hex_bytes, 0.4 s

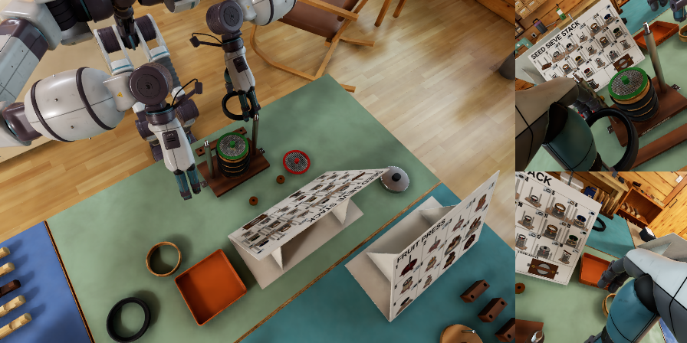R -153 717 364, 0 100 0, 28 0 -96, 89, tips 21 4 153, 34 112 154, 9 115 154. L -21 760 650, 0 100 0, -54 0 84, 103, tips 21 4 153, 34 -120 155, 9 -119 154. Base. Camera 937, 4 89 46, 100 -5 0

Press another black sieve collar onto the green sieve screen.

5A3A8EAE08197F29BE0367FF77D801801888802801873802B3C5866E880B8007C841E800800800800800800800800800800800800
